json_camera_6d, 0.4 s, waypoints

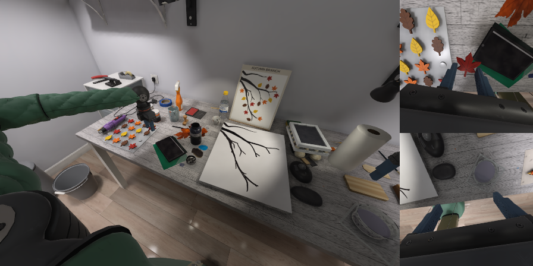R 561 136 384, 0 76 65, 93 23 -27, 110. L -295 -33 828, 0 75 66, 79 40 -47, 39. Base. Head 21 41. Camera 1395, 0 -75 -66
{"right": {"position": [0.561, 0.136, 0.384], "rotation": [0.358, -0.612, 0.705, 0.934, 0.231, -0.273], "gripper": 0.110}, "left": {"position": [-0.295, -0.033, 0.828], "rotation": [0.617, -0.518, 0.592, 0.787, 0.404, -0.466], "gripper": 0.039}, "base": [0.000, 0.000, 0.000], "head": [0.363, 0.710]}

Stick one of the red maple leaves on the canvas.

{"right": {"position": [0.561, 0.136, 0.383], "rotation": [0.358, -0.613, 0.704, 0.934, 0.230, -0.274], "gripper": 0.110}, "left": {"position": [-0.153, -0.080, 0.801], "rotation": [0.834, -0.361, 0.417, 0.551, 0.548, -0.629], "gripper": 0.029}, "base": [0.000, 0.000, -0.001], "head": [0.362, 0.710]}
